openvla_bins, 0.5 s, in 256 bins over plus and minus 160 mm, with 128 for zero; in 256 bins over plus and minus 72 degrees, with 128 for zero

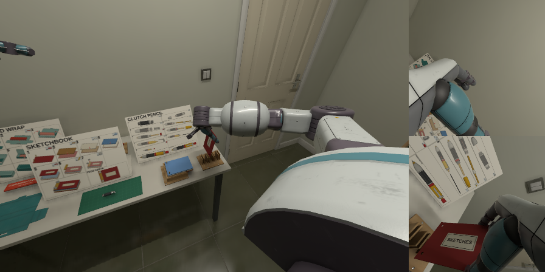R 40 -12 880, 49 54 69, -39 -57 72, 69, tips 22 -3 154, 21 116 156, 9 56 78. L -474 -203 365, 30 -33 90, 95 15 -26, 119, tips 21 14 152, 30 -130 154, 6 -130 154. Base. Head -42 38. Camera 759, 0 -78 -62

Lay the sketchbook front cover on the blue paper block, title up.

93 146 121 114 108 154 115 128 128 128 128 128 128 128 128 128 128 128 128 128 128 128 255 128 128 128 128 128 128 128 128 128 128 128 128 128 128
